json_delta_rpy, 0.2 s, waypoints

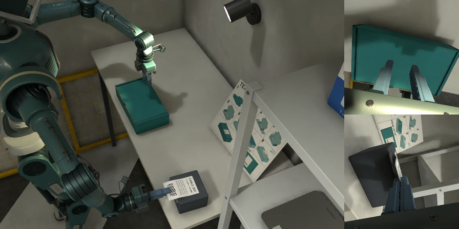R 387 -486 901, 99 -10 1, -1 -1 100, 0. L 507 19 978, 1 0 -100, 2 -100 0, 30. Base. Camera 124 -1141 2072, 27 62 -73, 92 -40 0

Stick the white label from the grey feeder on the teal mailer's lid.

{"right": {"position": {"x": -6.1, "y": 13.5, "z": 17.1}, "rotation": {"roll": 0.2, "pitch": 0.5, "yaw": 0.0}}, "left": {"position": {"x": -0.3, "y": 0.1, "z": 0.2}}, "base": {"forward": -0.1, "left": 0.0, "turn_left": 0.0}}
